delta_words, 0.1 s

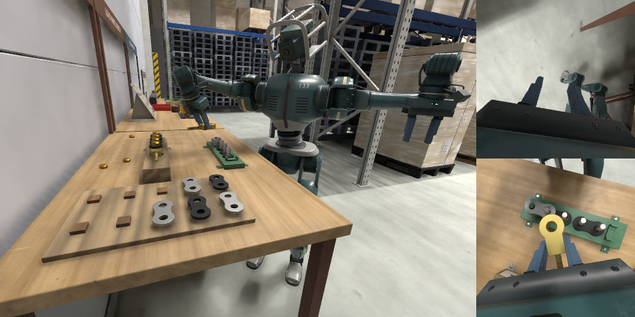R -133 174 888, 30 89 34, 76 -1 -64, 31. L 560 143 649, -1 100 1, -98 -1 22, 48. Base. Camera 307, 1 33 94, 100 -4 0

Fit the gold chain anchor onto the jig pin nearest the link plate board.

R right 19 up 3 near 14 ccw 9 close 31 L right 0 B500500500
